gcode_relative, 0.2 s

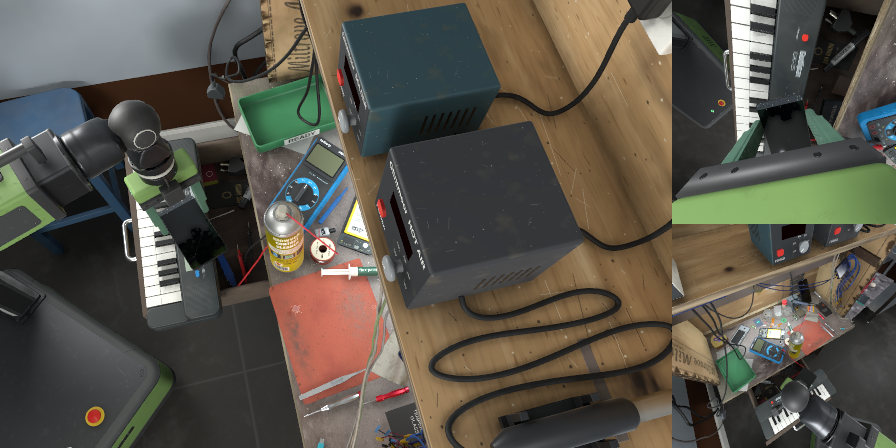R 295 488 68, 14 -8 -99, 41 91 -2, 73. Camera 711 268 1024, -16 35 -92, 86 52 5

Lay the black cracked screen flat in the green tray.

G91 G1 X-3.2 Y8.9 Z-0.1 A0.4 B0.4 C4.5 S68.3
